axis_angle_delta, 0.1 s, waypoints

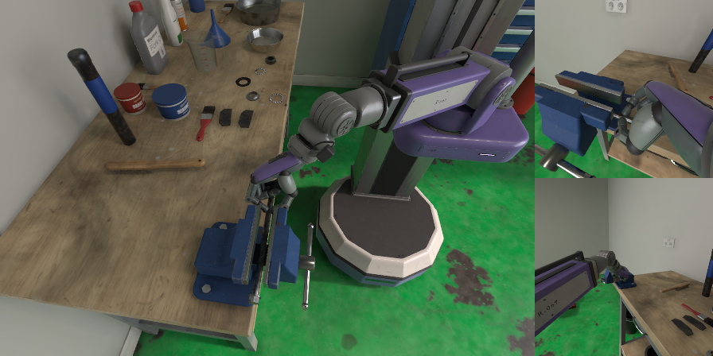R 488 -470 959, 56 3 -83, 4 -100 0, 0, tips 18 37 106, 19 55 104, 7 33 70, -8 29 64, -17 31 56. Camera 772 -412 1455, -60 -12 -79, -15 99 -4

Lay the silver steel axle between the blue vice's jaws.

position: 0.5 0.0 -1.2; rotation: -0.38 0.87 0.31 1.0; thumb: 0.2 1.9 -1.9; index: 0.5 -2.0 -1.7; middle: 0.0 0.0 0.1; ring: 0.0 0.0 -0.1; little: 0.1 0.0 0.2
